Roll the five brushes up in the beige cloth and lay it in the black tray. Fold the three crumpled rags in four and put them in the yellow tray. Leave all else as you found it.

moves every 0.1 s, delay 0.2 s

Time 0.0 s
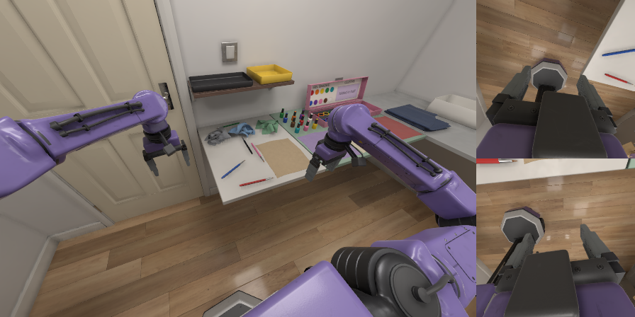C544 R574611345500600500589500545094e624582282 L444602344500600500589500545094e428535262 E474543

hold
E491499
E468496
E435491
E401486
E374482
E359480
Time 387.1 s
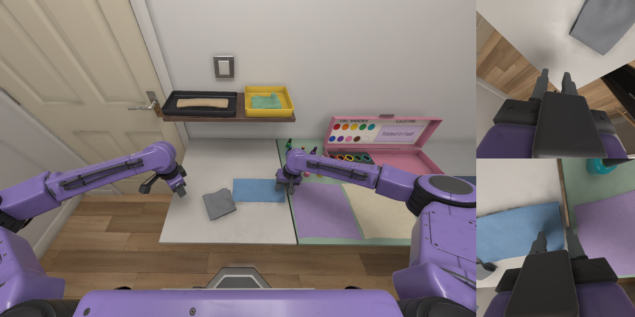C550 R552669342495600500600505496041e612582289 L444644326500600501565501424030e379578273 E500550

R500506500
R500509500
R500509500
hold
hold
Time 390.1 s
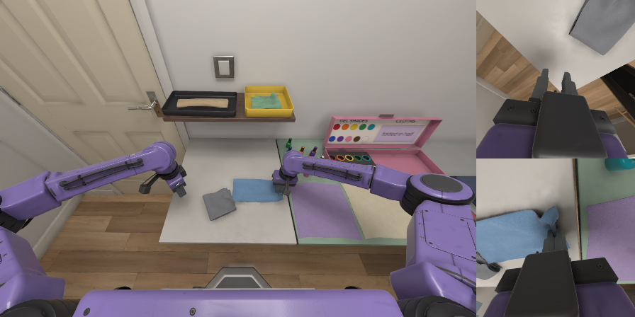C550 R548671342491600501600509496004e610584290 L444644326500600501565501424030e379578274 E500550

hold
R500503500500500500504
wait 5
R500500499499499498500 L498500499
R500497499499498497500 L497499497
R499492499499498496500 L493497494
R497487499500498495500e496495504 L490496492
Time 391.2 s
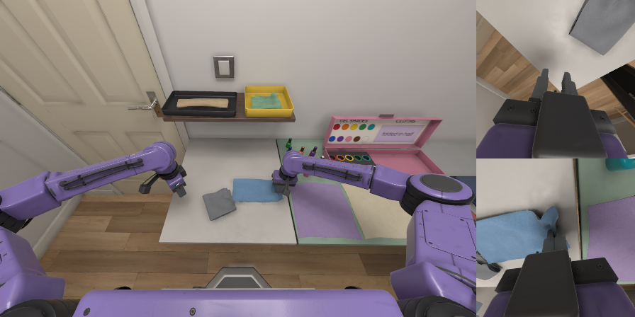C550 R548671342491600501600509496004e610584290 L443644326500600501565501424030e379578273 E500550

R494481500500498495504 L484494489
R490477500 L479493486
R487475501500500497500 L475492485
R485477500500500498500 L473492484
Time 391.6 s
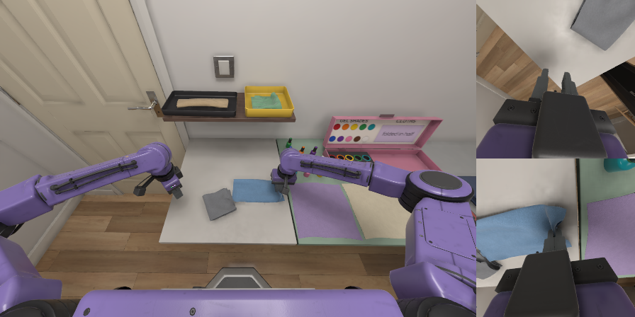C550 R547667342496600500600504498003e609582291 L440643323500600501565501424030e376577269 E500550

R484479500500500497500 L474492484499499500500
R483481500500500496500 L474492483499498501500
R481483500500500493500e480491513 L476492483499495501500
R479484501500500491500 L476491482500493500500
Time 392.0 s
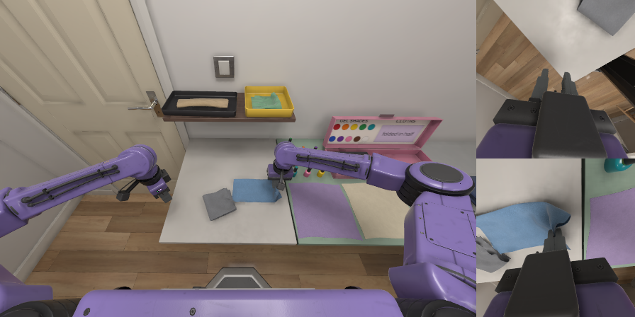C550 R542659342500600500600500499003e606577294 L431640318500600501566501424030e372576259 E500550

R476486500499500489500 L477491482500492500500
R475488501500500489500 L477491481499491500500
R474491500500500488500 L477491481499491500500
R474494501500500487500e457492516 L477490481499490500500
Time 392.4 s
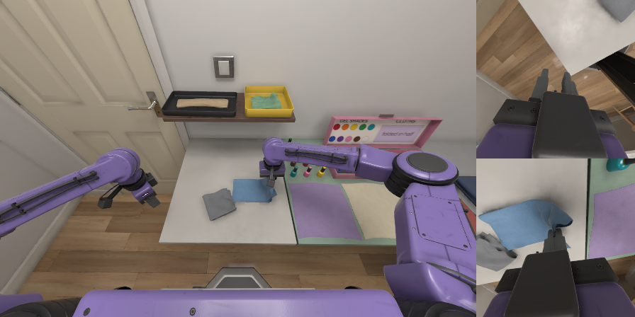C550 R535654342509600500600491498003e598574299 L423637311500600501571501429030e368576248 E500550

R473498500500500485500e449496516 L477490482500490500500
R473500501500500483500 L477489482500489500500
R474503501500500482500 L478489483499489501500
R475505501500500483500 L479490484499490500500
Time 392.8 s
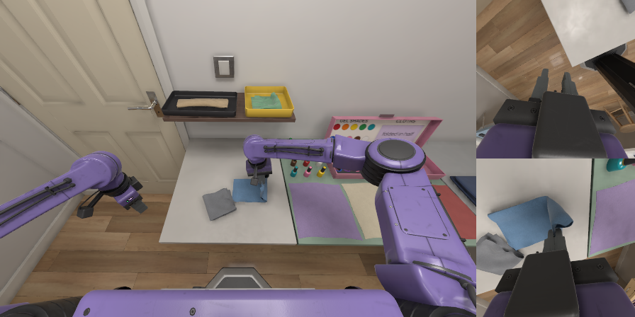C550 R526651342524597499597476498003e583570305 L415634305500600500578500438030e367576236 E500550

R479506500500499485500 L483492487499492500500
R484506500500499489500 L488493491500494500500
R490504500 L493496495500496501500
R496502500
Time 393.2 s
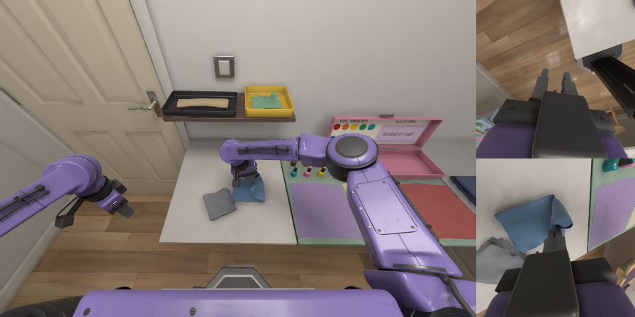C550 R518653342544590499590456499003e563570308 L408630299500600500585500448030e368577226 E500550

hold
hold
hold
hold
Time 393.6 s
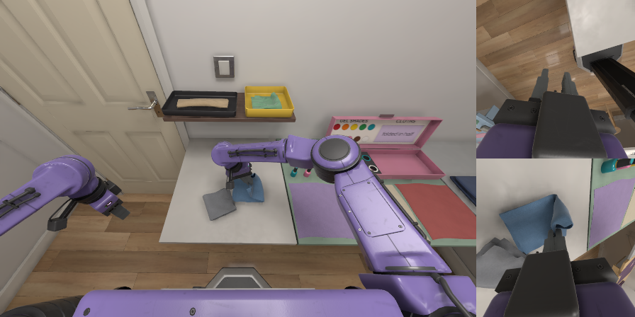C550 R515654342548588499588452499003e557571308 L406629298499600500587501451030e368577224 E500550

R504498500500501502500
R509496500500501506500e522498501
R517493500500501511500e540495500
R522492499500500515500e553494497
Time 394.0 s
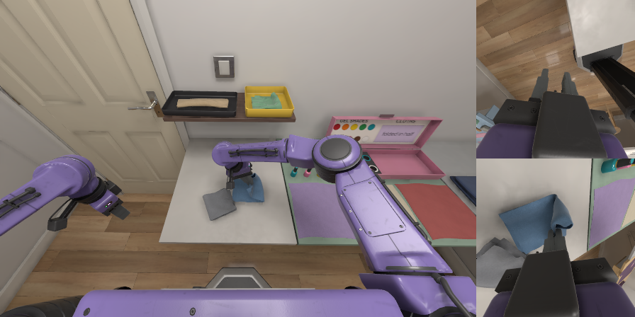C550 R516653342547588499588453499003e557571308 L406629298499600500587500451030e368577224 E500550

R526493499500500517500e560496493 L501499499
R527495499500500518500e561500489
R527498499500500518500e560505485
R527501499501501518500e556508482
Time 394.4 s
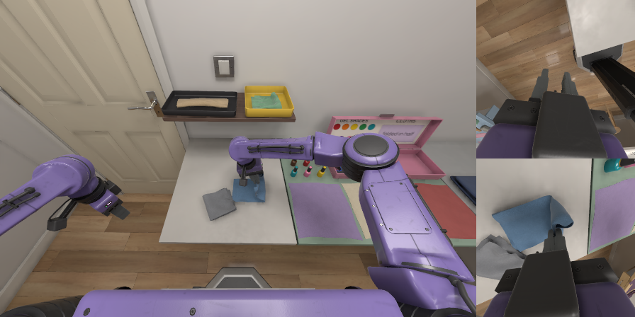C550 R524651342528596500596472499003e578570306 L406629298499600500587501451030e368577223 E500550

R527505499501501516500e551511480 Le500498501
R527509499500500515500e547515478
R526513499500500514500
R525515499500500513500
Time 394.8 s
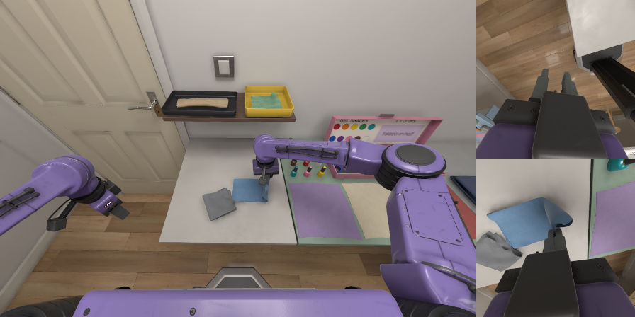C550 R532651342511599500599489498003e593572302 L406629298499600500587500451030e368577223 E500550

R524517500500500512500
R523519499500500510500
R521522499500500508500
R519524499500500506500
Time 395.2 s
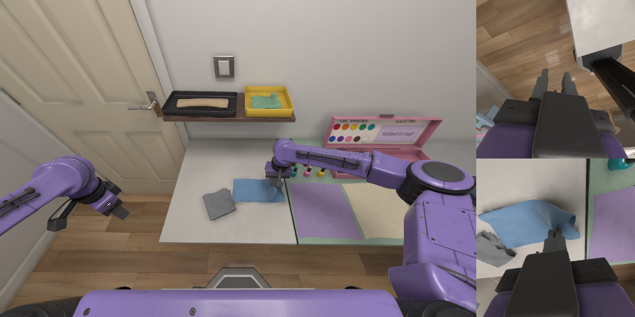C550 R541657342495600500600505498003e606577294 L406629298499600500587501451030e368577223 E500550

R515524500500500505500
R512522500501500504500
R508517500e505511494
R504511500
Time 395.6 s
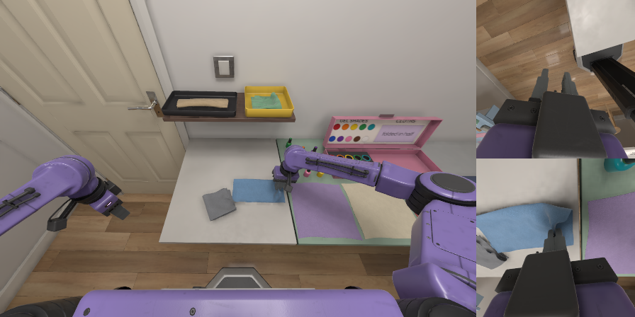C550 R547665342488599500599512498003e612581289 L406629298499600500587501451030e368577223 E500550

hold
R500502500
hold
hold
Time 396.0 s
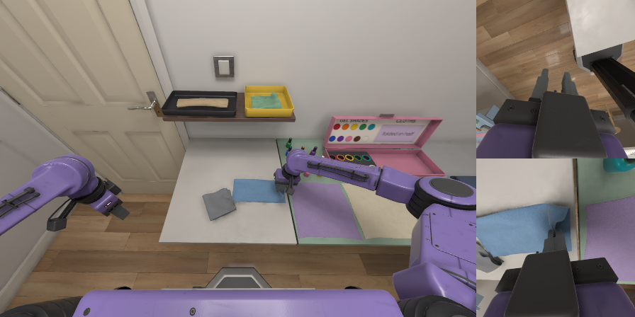C550 R548668342487599501599513498003e613584288 L406629298499600500587501451030e368577223 E500550

R500500499500500500510
R500500499500500500507
hold
hold
R500499500500500500520
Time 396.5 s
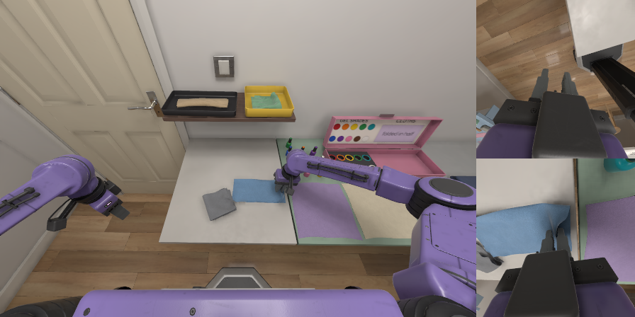C550 R548668342487599501599513498009e613584288 L406629298499600500587501451030e368577223 E500550

R500498500
R501494500500500498531
R501490498499500494500
R500486496499501491507
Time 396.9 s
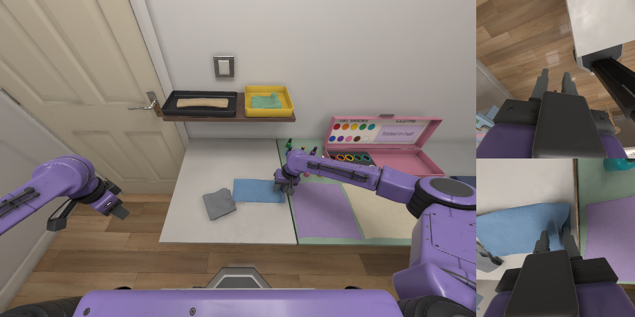C550 R548668342487599501599513498041e613584288 L406629298499600500587501451030e368577223 E500550

R499484494500501491500
R499485494500501492503
R499487495500500494500
R500491497
